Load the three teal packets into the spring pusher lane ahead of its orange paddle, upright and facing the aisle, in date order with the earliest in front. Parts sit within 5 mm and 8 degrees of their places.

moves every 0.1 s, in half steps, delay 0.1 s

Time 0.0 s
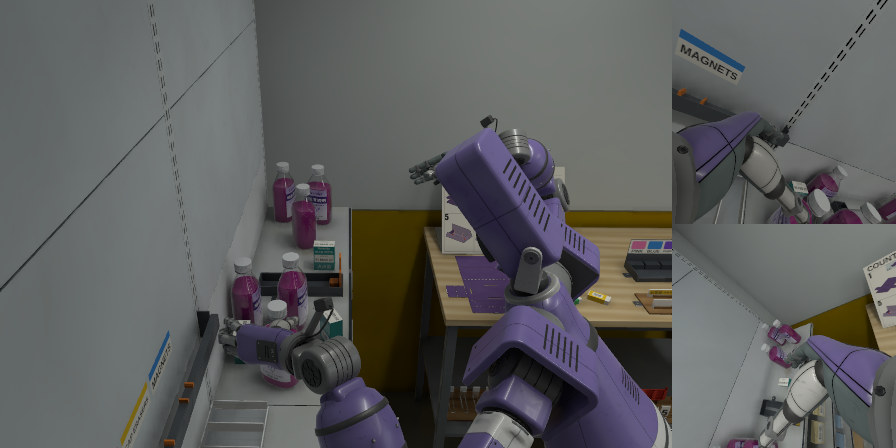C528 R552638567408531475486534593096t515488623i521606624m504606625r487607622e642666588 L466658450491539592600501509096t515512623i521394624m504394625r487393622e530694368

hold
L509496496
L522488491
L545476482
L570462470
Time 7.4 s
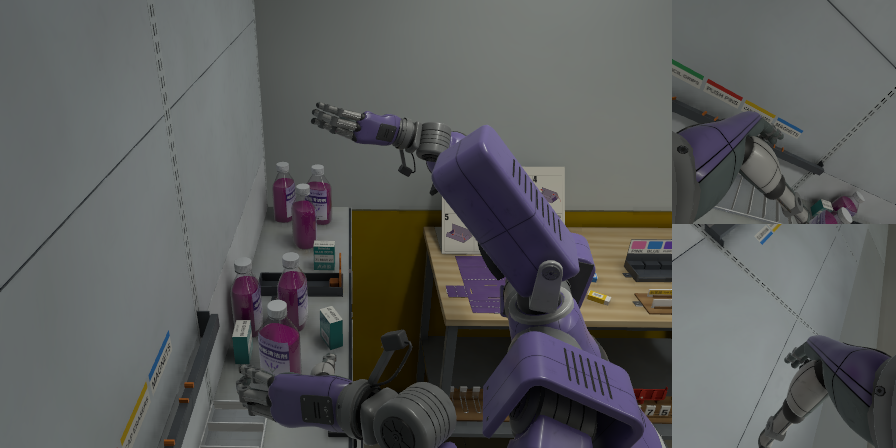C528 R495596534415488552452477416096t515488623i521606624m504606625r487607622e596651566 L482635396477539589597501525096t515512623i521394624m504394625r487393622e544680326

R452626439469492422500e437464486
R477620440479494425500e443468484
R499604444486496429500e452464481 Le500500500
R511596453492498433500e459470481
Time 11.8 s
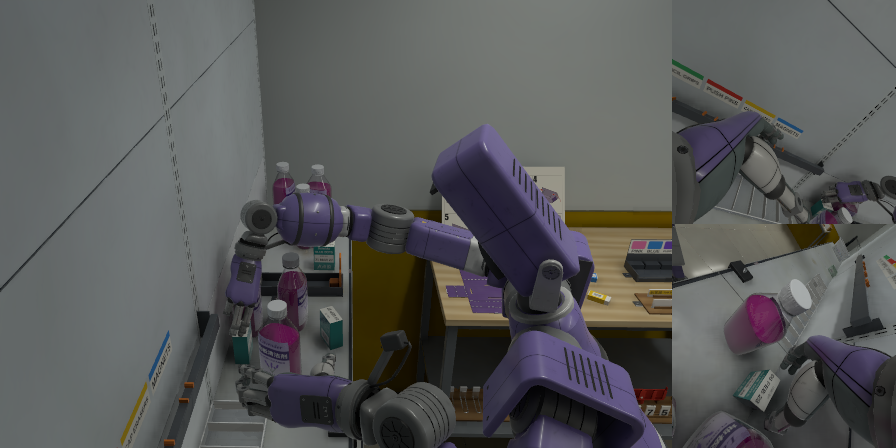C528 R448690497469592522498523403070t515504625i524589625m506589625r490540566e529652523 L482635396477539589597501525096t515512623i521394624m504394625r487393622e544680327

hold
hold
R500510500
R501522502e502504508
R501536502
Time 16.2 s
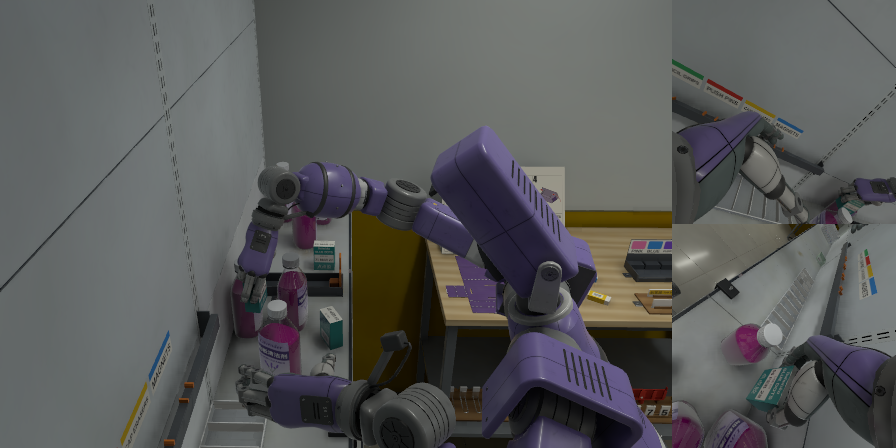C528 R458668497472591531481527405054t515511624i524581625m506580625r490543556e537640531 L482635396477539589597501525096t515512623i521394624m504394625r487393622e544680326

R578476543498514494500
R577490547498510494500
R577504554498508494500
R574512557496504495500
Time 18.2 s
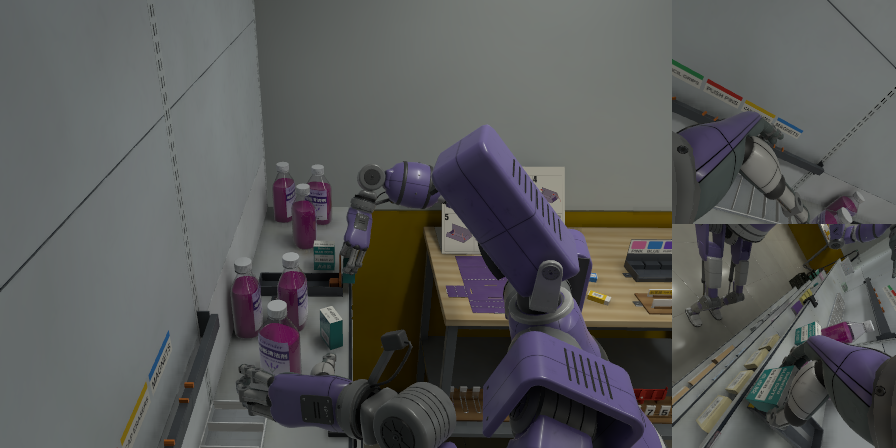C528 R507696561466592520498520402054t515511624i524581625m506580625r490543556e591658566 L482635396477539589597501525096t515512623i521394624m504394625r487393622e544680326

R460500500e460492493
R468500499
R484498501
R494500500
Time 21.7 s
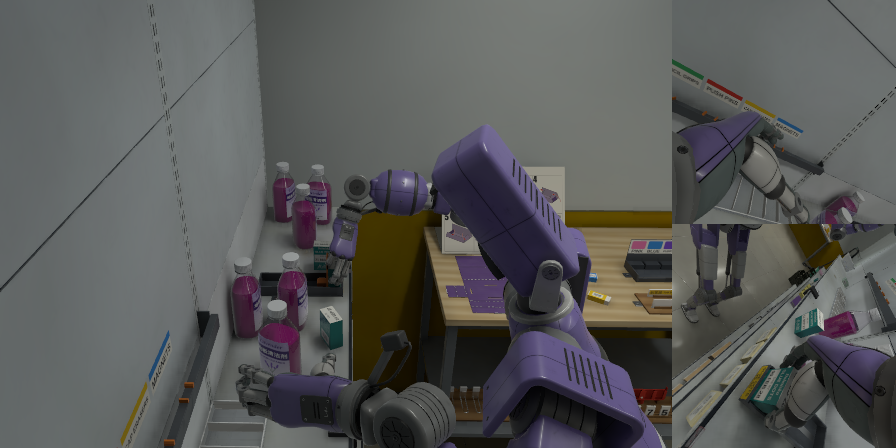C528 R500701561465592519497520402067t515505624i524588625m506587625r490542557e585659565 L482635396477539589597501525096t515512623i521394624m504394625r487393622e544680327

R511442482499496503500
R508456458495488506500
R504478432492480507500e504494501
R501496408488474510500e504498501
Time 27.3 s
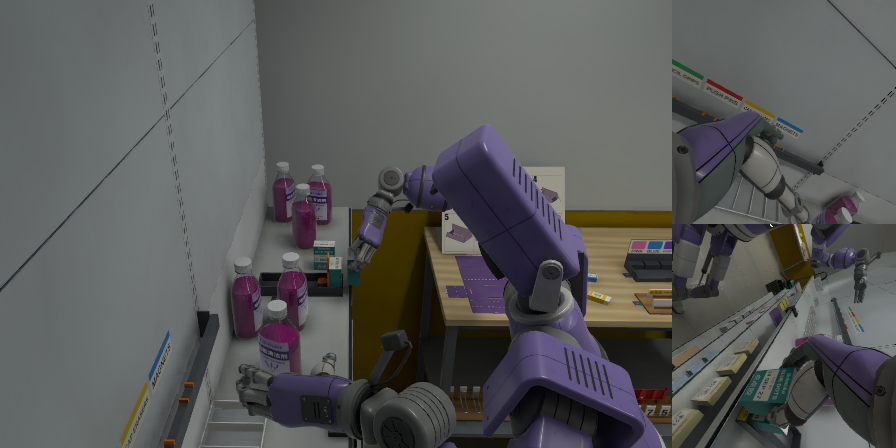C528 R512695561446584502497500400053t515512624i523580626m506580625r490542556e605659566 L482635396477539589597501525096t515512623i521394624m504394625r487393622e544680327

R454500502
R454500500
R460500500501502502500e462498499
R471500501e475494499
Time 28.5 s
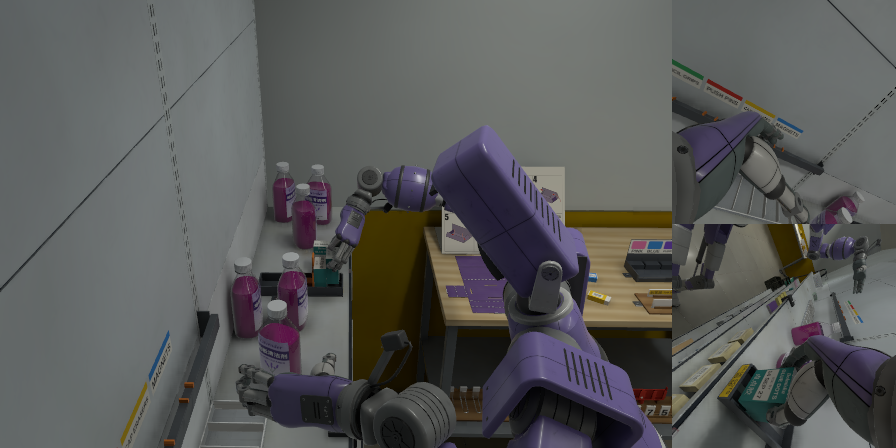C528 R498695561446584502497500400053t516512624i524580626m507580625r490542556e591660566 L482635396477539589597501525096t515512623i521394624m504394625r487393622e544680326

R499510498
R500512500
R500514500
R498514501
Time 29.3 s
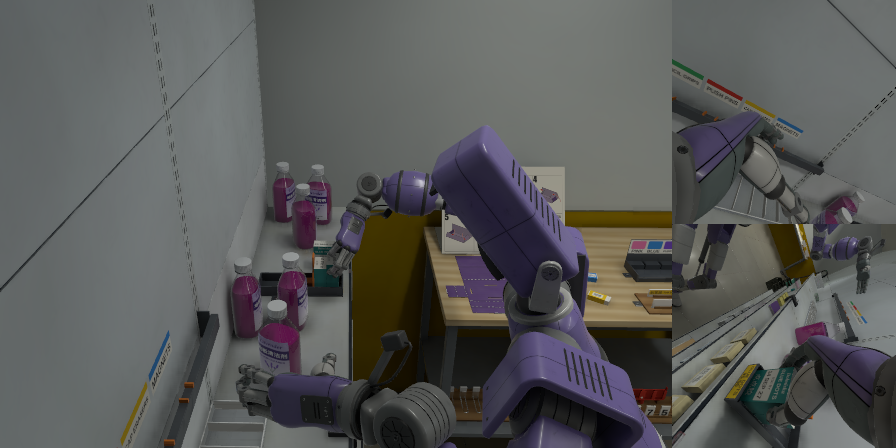C528 R499700561446584501498500400053t516512624i524580626m507580625r490542556e592661566 L482635396477539589597501525096t515512623i521394624m504394625r487393622e544680326

R500512500
R502512499t499512499i501494499m499494499r500501500
R502512499
hold
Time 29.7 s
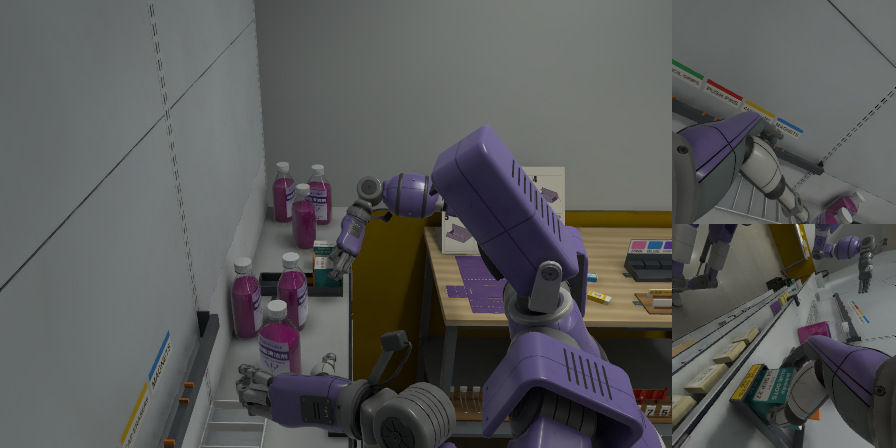C528 R499702561446584501498500400053t515512624i524580625m506580625r490543556e592661566 L482635396477539589597501525096t515512623i521394624m504394625r487393622e544680326

hold
R503502501t500511499i500495500m500495499
R504502501t500505500i500498500m500498500
Rt500499500i500501500m500501500
R502502499t500499500
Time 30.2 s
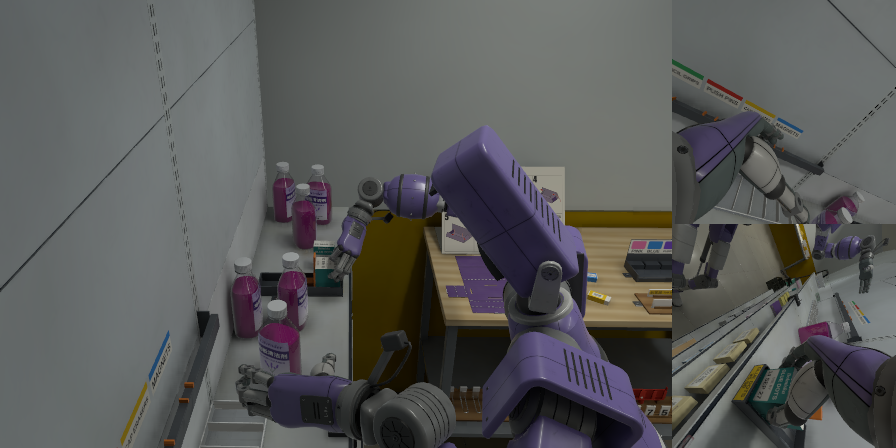C528 R500703561446584501497500400053t515512624i525580625m506580625r490543556e593661566 L482635396477539589597501525096t515512623i521394624m504394625r487393622e544680326

R502498499t500498500i500502500m500502500
R503490501t500498500i500502500m500502500
R511466501t500497500i500504500m500504500
R517444501t500492500i500509500m500509500r500498504
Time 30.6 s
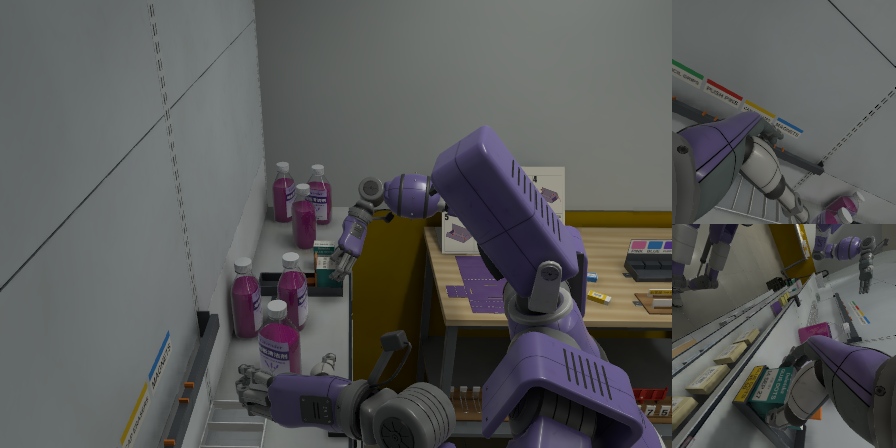C528 R500702561446584501497500400058t515509624i525582625m506582625r490543556e593661566 L482635396477539589597501525096t515512623i521394624m504394625r487393622e544680326

R520434502500508500500t500491500i499511500m500511500r500497506
R517440507499516503500i499508500r500498508
R510458518499532504500
R503478529499548504500r500500504
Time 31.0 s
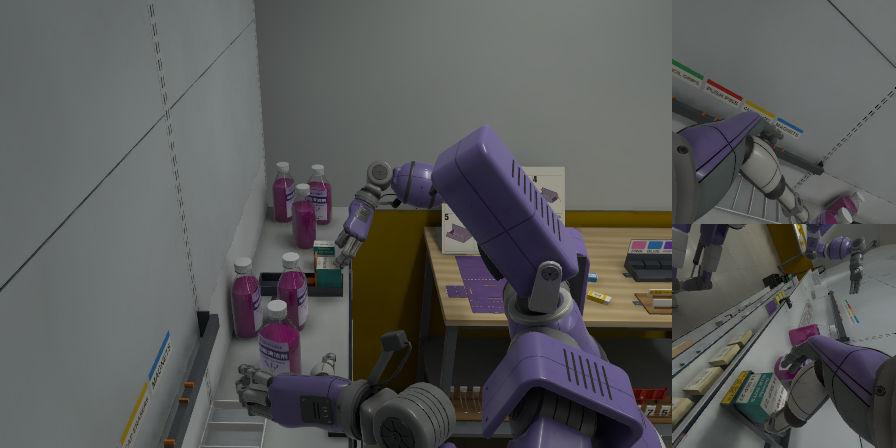C528 R504689562445584505491500400077t515501625i524593625m506593625r490540562e598659567 L482635396477539589597501525096t515512623i521394624m504394625r487393622e544680326

R496492535501564504500
R491502538501570504500
R484508536501572504500
R480508536503572503500
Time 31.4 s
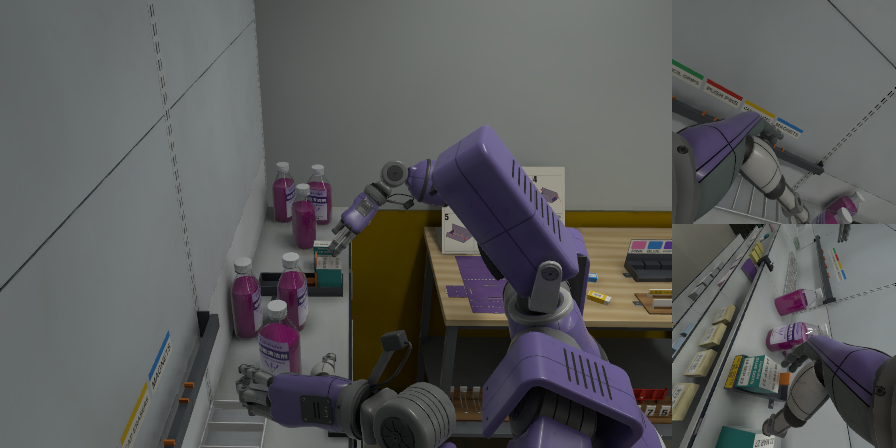C528 R503687570450582528450500413079t515500624i524594625m506594625r490540565e607658566 L482635396477539589597501525096t515512623i521394624m504394625r487393622e544680326

R474508531506574505500
R468510527506574505500
R465512521505572503500e449500505
R461512523505572503500
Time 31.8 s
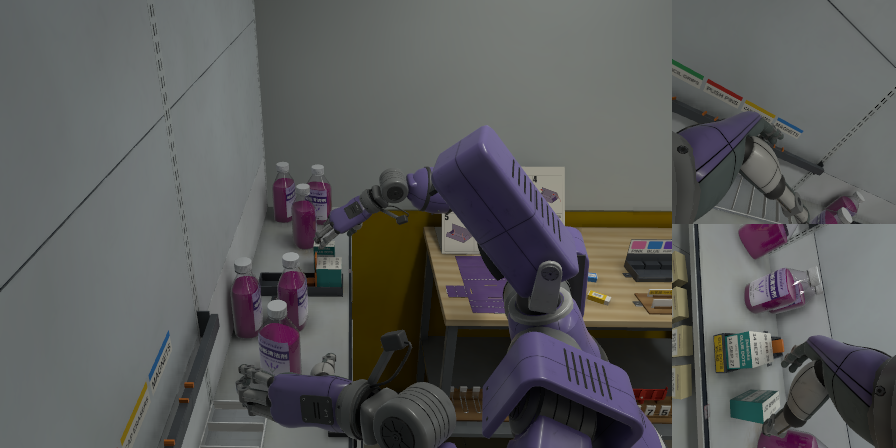C528 R499689578470580552413500451079t515500624i524594625m506594625r490540566e606658566 L482635396477539589597501525096t515512623i521394624m504394625r487393622e544680326

R462508520505566503500
R469510514504554501500
R478508509504538499500
R487506506504524499500
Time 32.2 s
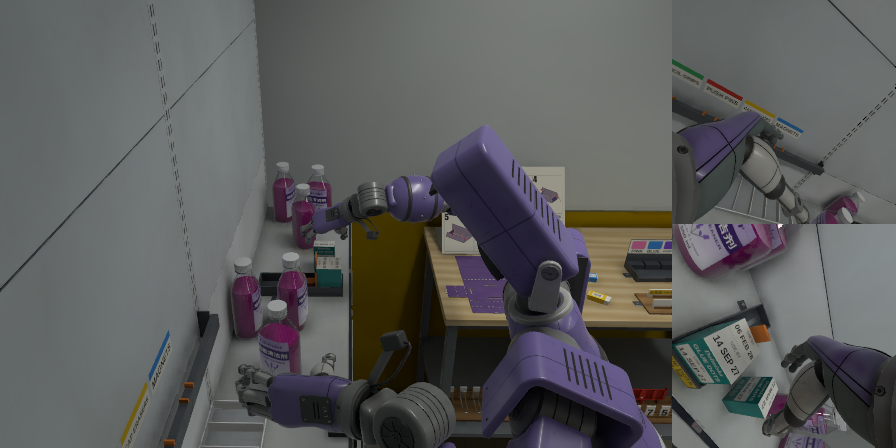C528 R493691582496578562400499496079t515500624i524594625m506594625r490540566e592659566 L482635396477539589597501525096t515512623i521394624m504394625r487393622e544680326

hold
hold
R500500500
hold
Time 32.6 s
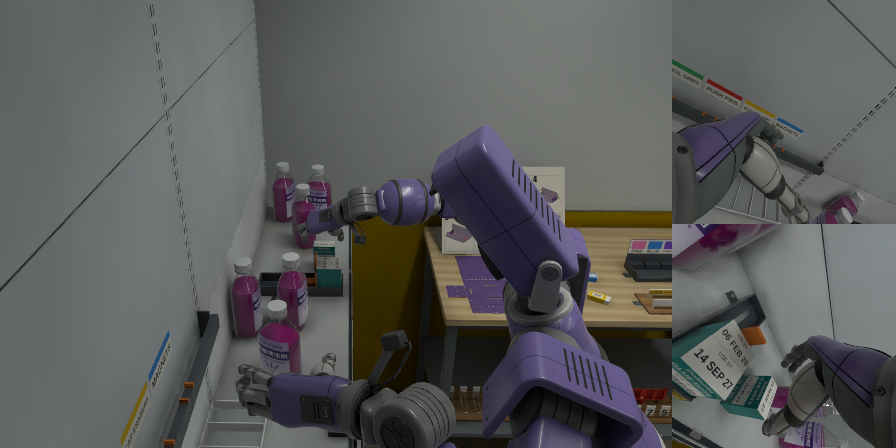C528 R491691583503577563400499506079t515500624i524594625m506594625r490540566e587659566 L482635396477539589597501525096t515512623i521394624m504394625r487393622e544680326

R498504501t500503500i500498500m500497500
R500516506t500508500i500492500m500492500
R504530511t500512500i500488500m500488500
R503546518500502500500t500512500i500488500m500488500
R503556518t500511500i500488500m500488500
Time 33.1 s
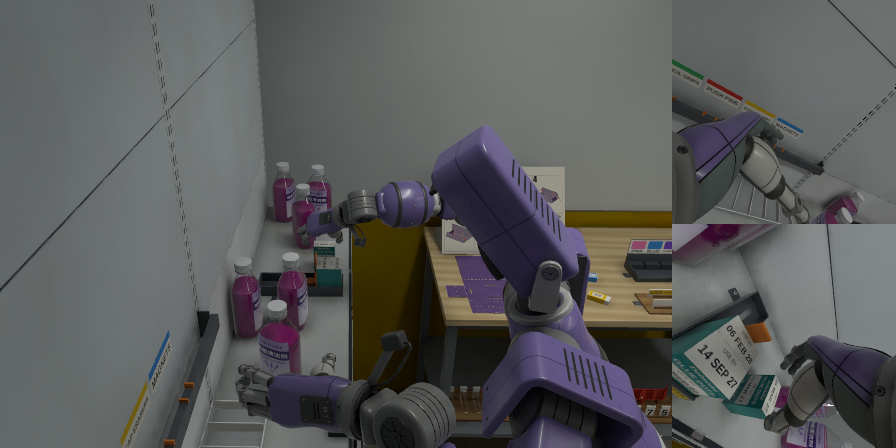C528 R491694584503577564400499506065t515506624i524587625m506587625r490540566e587660566 L482635396477539589597501525096t515512623i521394624m504394625r487393622e544680326

R501550516t500501500i500499500m500499500
R502536512t501505500i500499500m500499499r500500499
R502522508t501510499i499498500m500498499r500500497
R501508504t501511499i499496500m500496499
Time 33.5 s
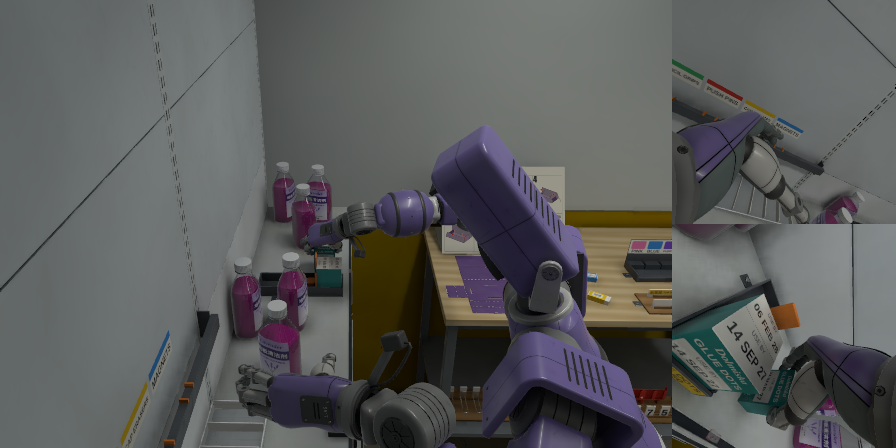C528 R492704588504577563400499507055t515511625i524581626m506581625r490540565e588663566 L482635396477539589597501525096t515512623i521394624m504394625r487393622e544680326

R501504502t501512499i499493499m500494499r500500497
Rm500493499r500500497
R500496500i500493499
R499488496r500500497
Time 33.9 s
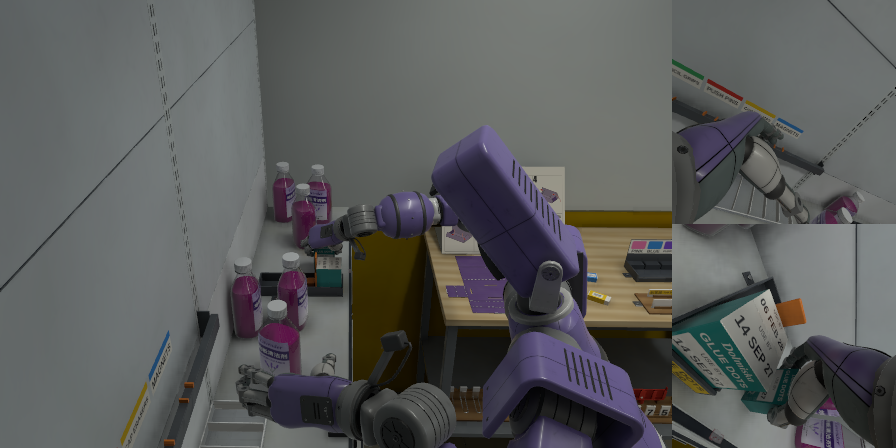C528 R492705588504577564400499507053t514513624i523580625m506581625r490540561e588663566 L482635396477539589597501525096t515512623i521394624m504394625r487393622e544680326

R500474492r500501497
R498464488
R498464488
R499472490t501512499r500501498
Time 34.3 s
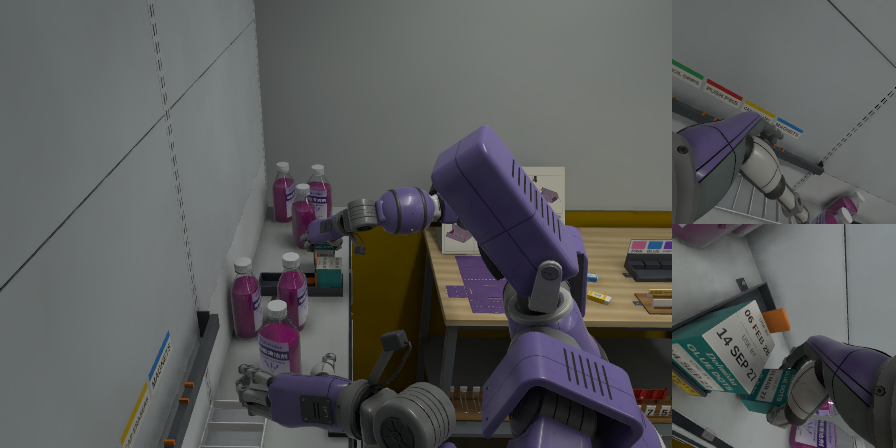C528 R492699586504577563400499507053t515512624i524580625m506580625r490541558e588662566 L482635396477539589597501525096t515512623i521394624m504394625r487393622e544680326

R500482494e500488500
R499488496
hold
hold
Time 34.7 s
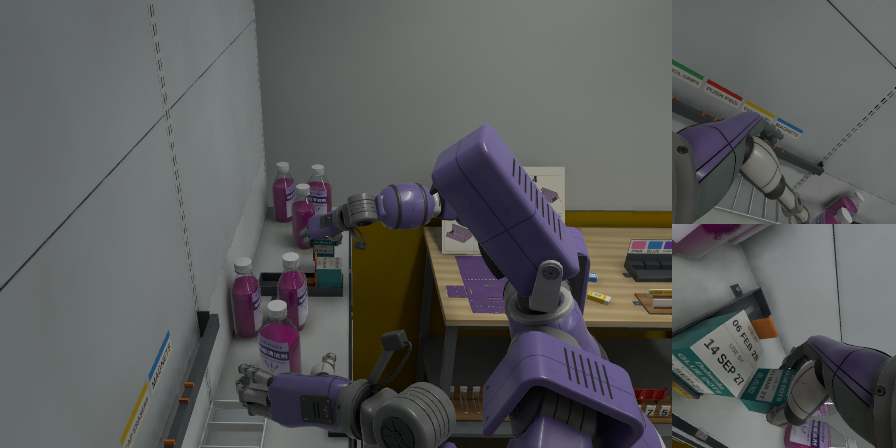C528 R492696585504577563400499507053t516512624i524580625m506580625r490542556e588660566 L482635396477539589597501525096t515512623i521394624m504394625r487393622e544680327

hold
R505492496498490501500
R515482493498478501500
R529466487497460499500
R539454484496444499500
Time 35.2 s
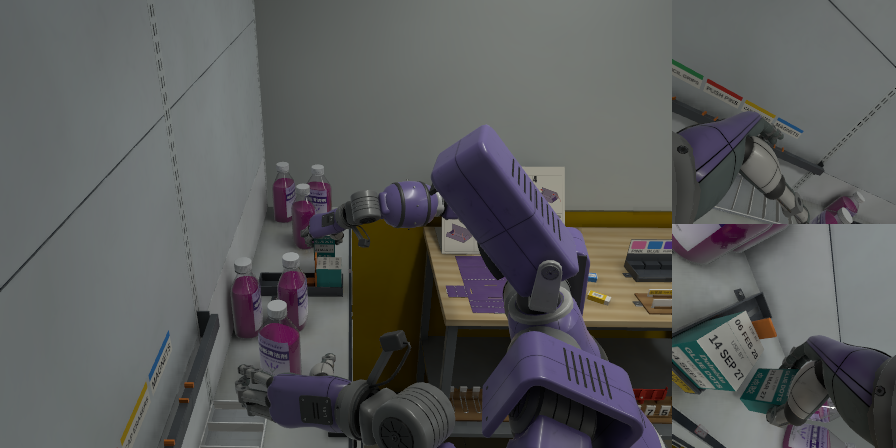C528 R493694584499578563400499499053t516512624i524580625m506580625r490542556e591660566 L482635396477539589597501525096t515512623i521394624m504394625r487393622e544680327

R546448479494434500500
R547448477493428498500
R545454476495428497500
R545460476496426499500
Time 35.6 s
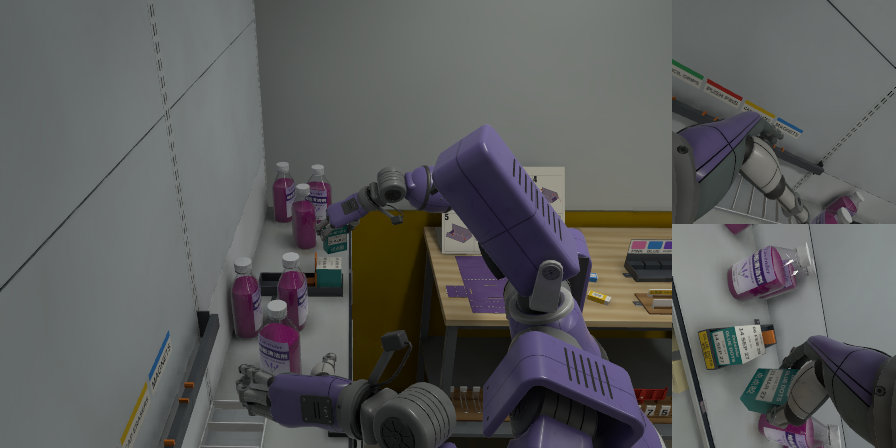C528 R501684579473580554411500455053t516512624i524580625m506580625r490542556e607657566 L483635396477539589597501525096t515512623i521394624m504394625r487393622e544680327

R544474472497426499500
R542486466497424499500
R536512462500426500500t499512499r500501500
R532538461503432503500
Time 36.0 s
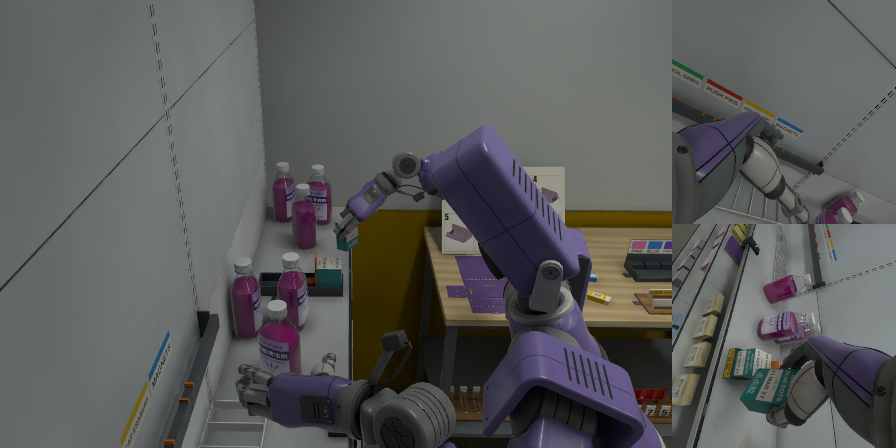C528 R509679572450581531447500415053t516512624i524580625m506580625r490542556e613657565 L482635396477539589597501525096t515512623i521394624m504394625r487393622e544680327

R524562463504440505500
R515572466502450506500
R499562475502466506500
R485544484501478504500
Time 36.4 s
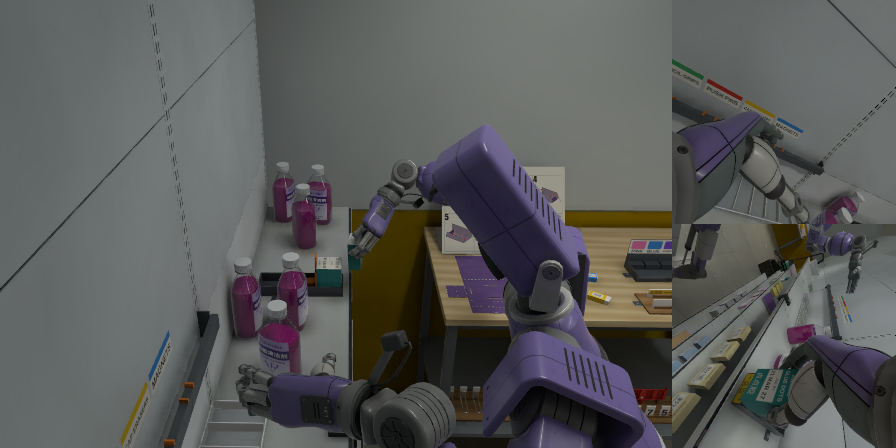C528 R514690564438578508488501401053t515512624i524580625m506580625r490543556e613658565 L482635396477539589597501525096t515512623i521394624m504394625r487393622e544680327

R469524493
R458508498
R452500500
R452498500
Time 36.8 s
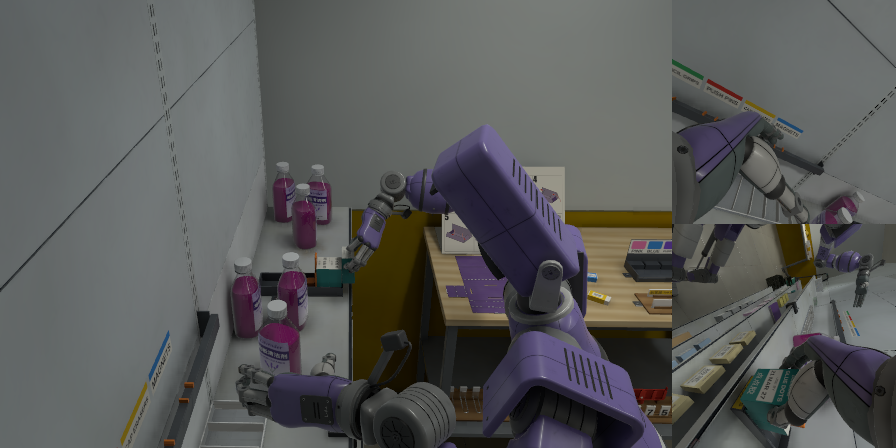C528 R508696561437577502498501400053t515512624i524580625m506580625r490543556e606659566 L482635396477539589597501525096t515512623i521394624m504394625r487393622e544680327

R460500500e461498502
R469500501e473494500
R484498501
R494500500
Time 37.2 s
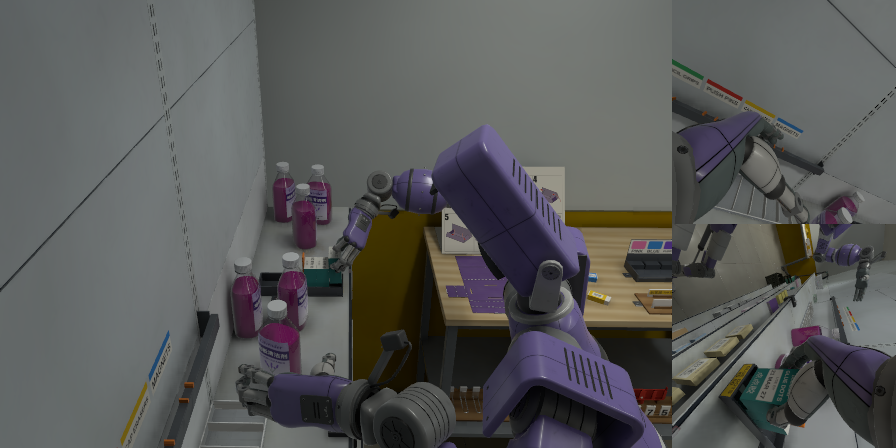C528 R500696561437577502498501400053t515512624i524580625m506580625r490543556e598659567 L482635396477539589597501525096t515512623i521394624m504394625r487393622e544680327

hold
hold
hold
R497504499
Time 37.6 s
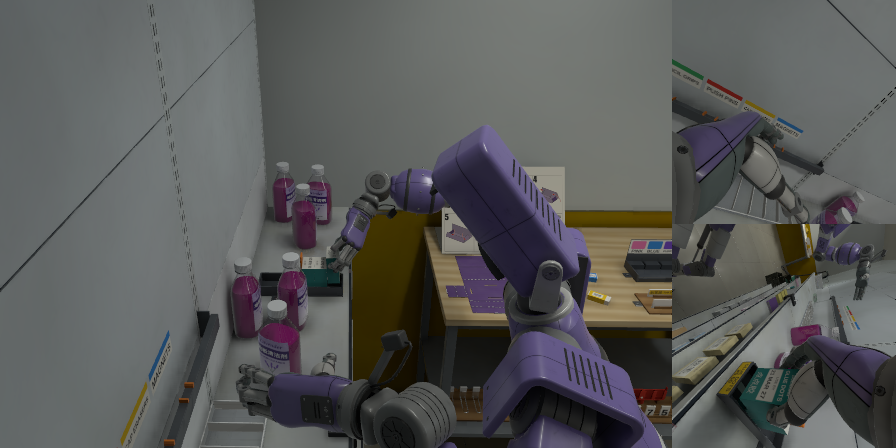C528 R499696561437577502498501400053t515512624i524580625m506580625r490543556e597659566 L483635396477539589597501525096t515512623i521394624m504394625r487393622e544680326

R495506497
R496510499
R497512499
R498512501
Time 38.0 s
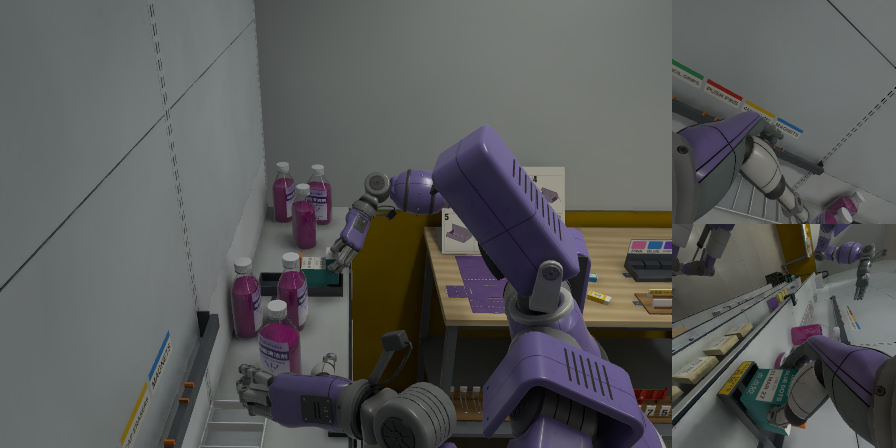C528 R499697561437577502498501400053t515512624i524580625m506580625r490543556e597659566 L483635396477539589597501525096t515512623i521394624m504394625r487393622e544680326

R498512501
R498514501
R499514498
R500514500
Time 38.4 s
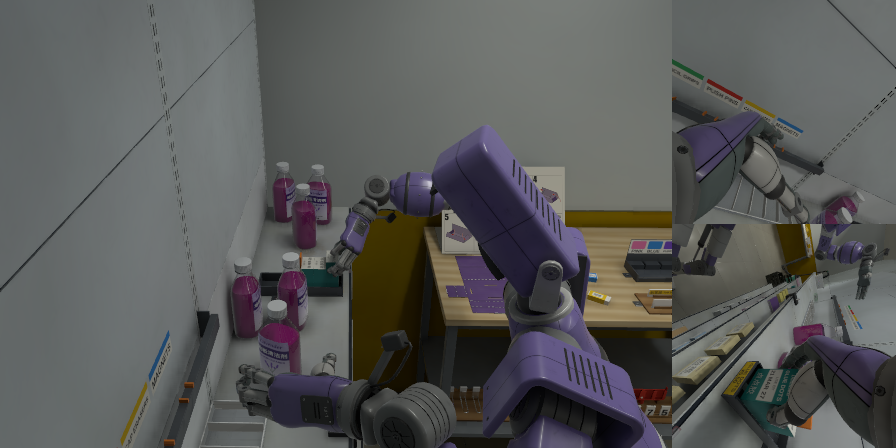C528 R499699561437577502498501400053t515512624i524580625m506580625r490543556e597660566 L483635396477539589597501525096t515512623i521394624m504394625r487393622e544680326

R500512500
R500512500
R500512500
R500514500
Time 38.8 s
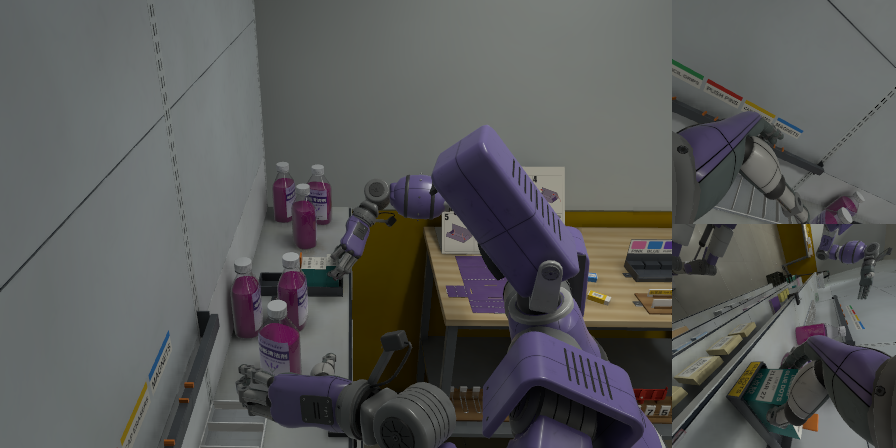C528 R499702561437577502498501400053t515512624i524580625m506580625r490543556e597660566 L482635396477539589597501525096t515512623i521394624m504394625r487393622e544680326

R503512501
R502508499
hold
hold
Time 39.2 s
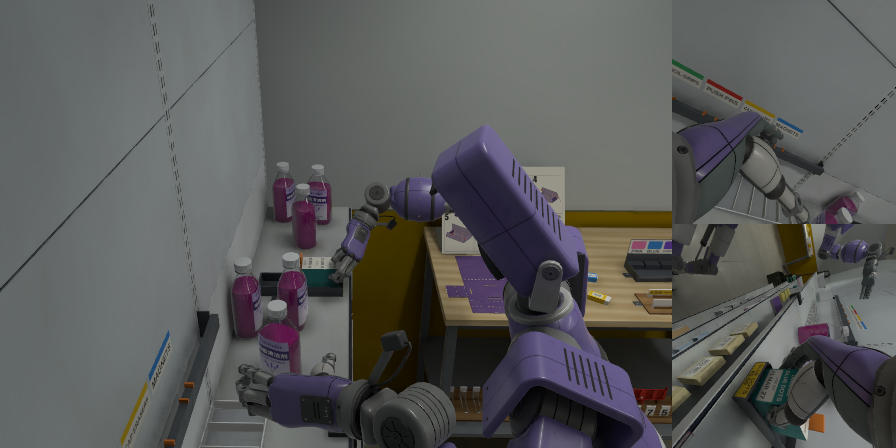C528 R499704561436577502498501400053t515512624i524580625m506580625r490543556e598661566 L482635396477539589597501525096t515512623i521394624m504394625r487393622e544680326

R500502500t500510499i500495500m500496500
R503502501t500504500i500498500m500498500
R504502501t500499500i500501500m500501500
Rt500499500i500501500
R502498499t500498500i500502500m500502500
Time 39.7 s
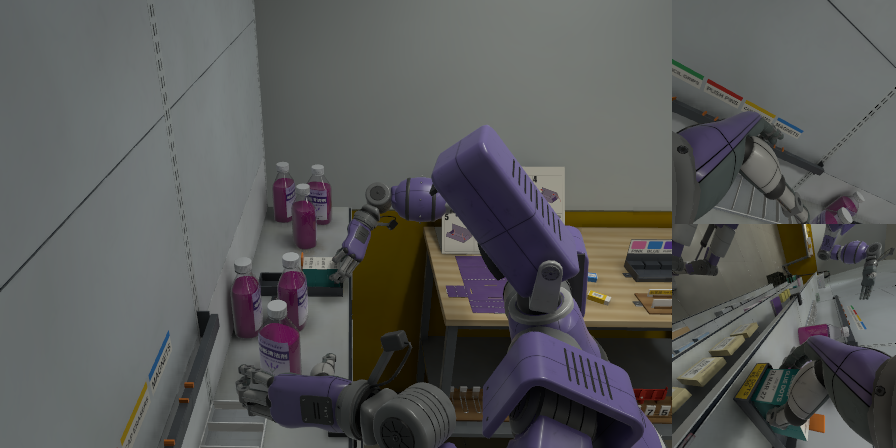C528 R500704561437577502498501400055t515511625i524581625m506581625r490543556e598661566 L482635396477539589597501525096t515512623i521394624m504394625r487393622e544680326

R504488499t500498500i500502500m500502500
R513462500t500496500i500505500m500505500
R525436499t500491500i500510500m500510500r500498504
R544418499t500487500i500514500m500514500r500499505
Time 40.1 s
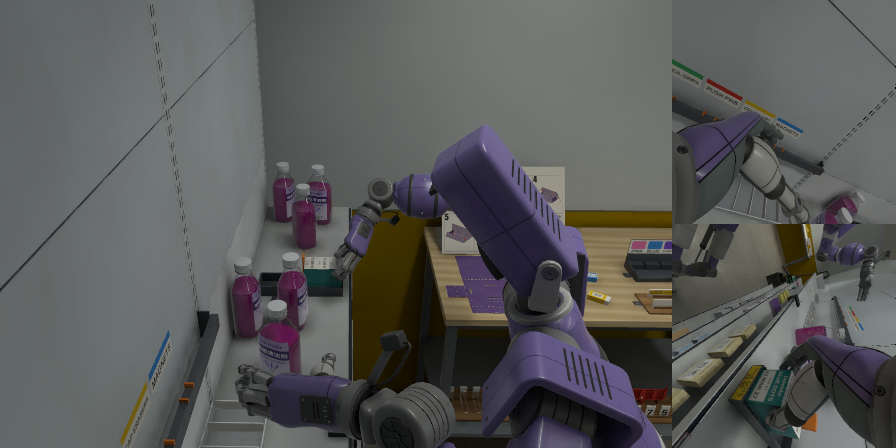C528 R502699561436577502498501400062t515507625i524585625m506585625r490543556e600660567 L482635396477539589597501525096t515512623i521394624m504394625r487393622e544680326

R560414498t500487500i500513500m500514500r500499505
R568420498r500499506
R564434497m500504500
R547454498r500499504
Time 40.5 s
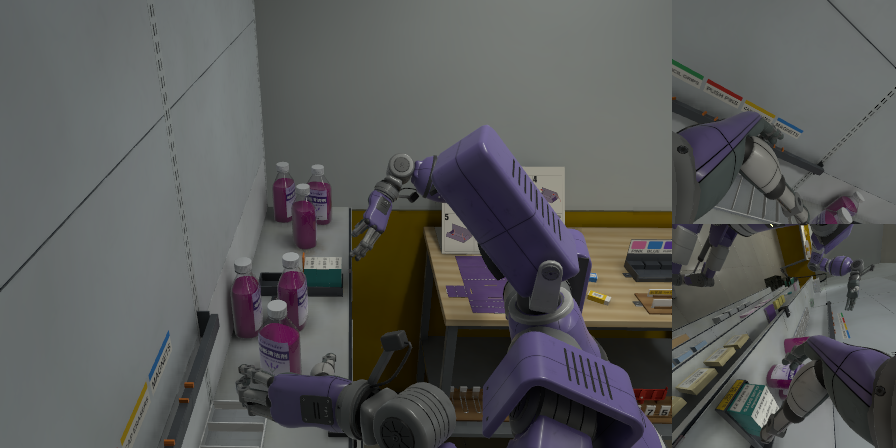C528 R515682561436577503498502400091t515493625i524600625m506600625r490541563e610657566 L482635396477539589597501525096t515512623i521394624m504394625r487393622e544680327

R531472499
R513488500
hold
R500500500
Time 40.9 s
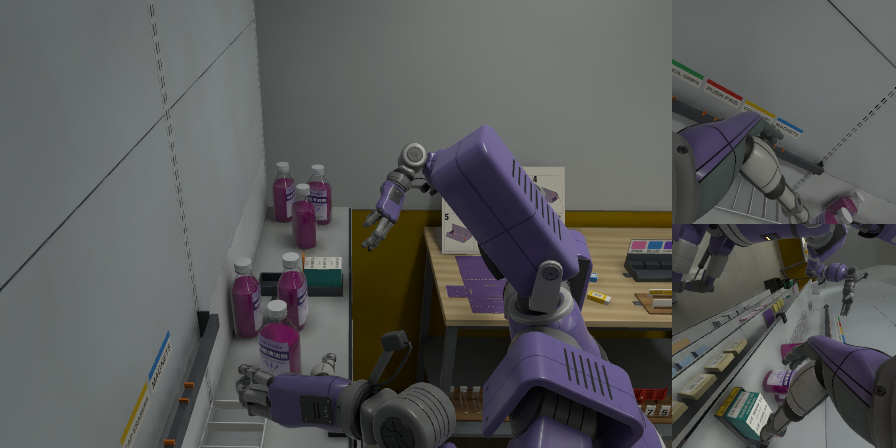C528 R520676561437577503498501400092t515493625i524600625m506600625r490540566e615657565 L482635396477539589597501525096t515512623i521394624m504394625r487393622e544680327

hold
hold
hold
hold
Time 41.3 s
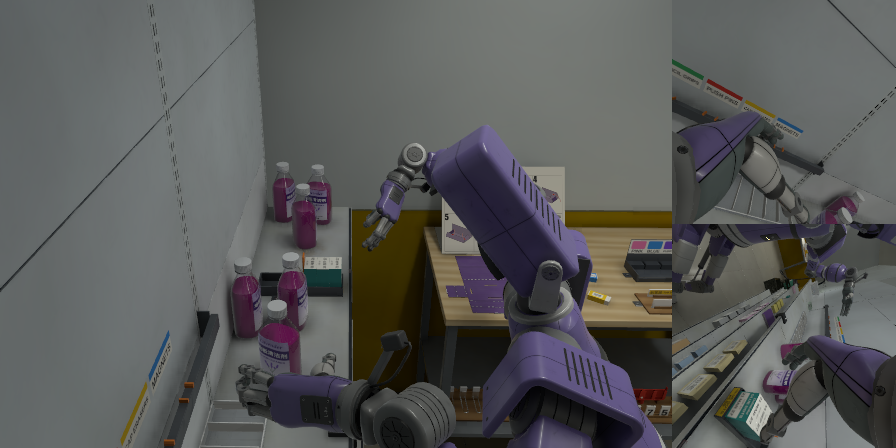C528 R521676560437577502498501400092t515493625i524600625m506600625r490540566e615657565 L482635396477539589597501525096t515512623i521394624m504394625r487393622e544680326

hold
hold
hold
hold
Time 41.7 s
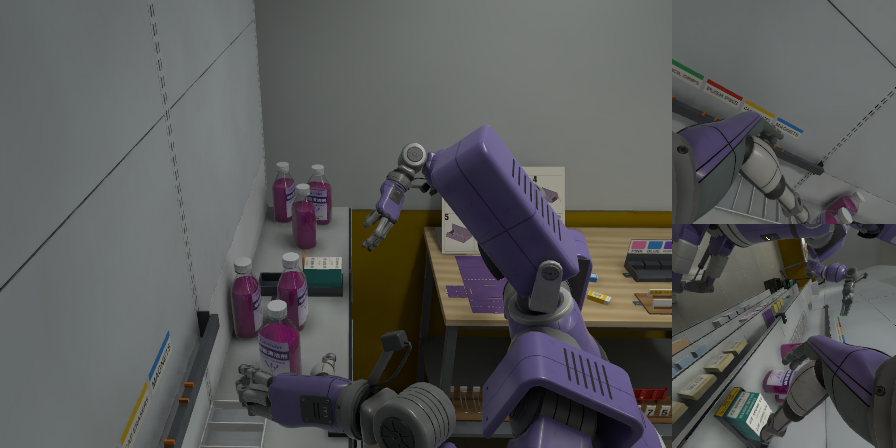C528 R520676561437577502498501400092t515493625i524600625m506600625r490540566e615657565 L482635396477539589597501525096t515512623i521394624m504394625r487393622e544680326

done
